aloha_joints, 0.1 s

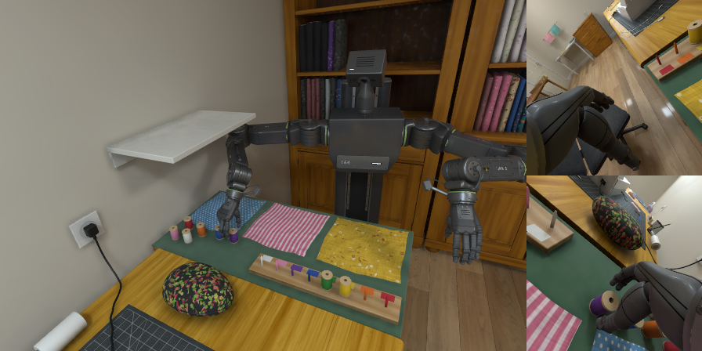R joints 76 90 -86 115 56 -55 54, 471 -436 49, 0 0 -100, 96 -30 0, 54, tips 12 6 105, 20 72 106, 6 72 106, -8 34 56, -18 33 50. L joints 75 60 -68 119 57 -81 57, 522 223 124, 0 0 -100, -100 0 0, 81, tips 13 10 103, 18 -89 104, 3 -90 105, -11 -90 102, -24 -88 86. Torso joints 561. Base. Camera 1212 -49 673, -85 -29 -45, -28 96 -9
[1.310, 1.041, -1.189, 2.072, 0.990, -1.410, 0.992, 1.00, 0.013, 0.010, 0.103, 0.018, -0.089, 0.104, 0.003, -0.090, 0.105, -0.011, -0.090, 0.102, -0.024, -0.088, 0.086, 1.319, 1.565, -1.496, 2.006, 0.971, -0.968, 0.951, 0.67, 0.012, 0.006, 0.105, 0.020, 0.072, 0.106, 0.006, 0.072, 0.106, -0.008, 0.034, 0.056, -0.018, 0.033, 0.050, 0.561, 0.000, 0.000, 0.000]

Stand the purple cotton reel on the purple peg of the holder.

[1.310, 1.041, -1.189, 2.072, 0.990, -1.410, 0.992, 1.00, 0.013, 0.010, 0.103, 0.018, -0.089, 0.104, 0.003, -0.090, 0.105, -0.011, -0.090, 0.102, -0.024, -0.088, 0.086, 1.299, 1.560, -1.509, 1.999, 0.946, -0.943, 0.970, 0.68, 0.012, 0.006, 0.105, 0.020, 0.073, 0.106, 0.006, 0.073, 0.106, -0.008, 0.034, 0.056, -0.018, 0.033, 0.050, 0.561, 0.000, 0.000, 0.000]
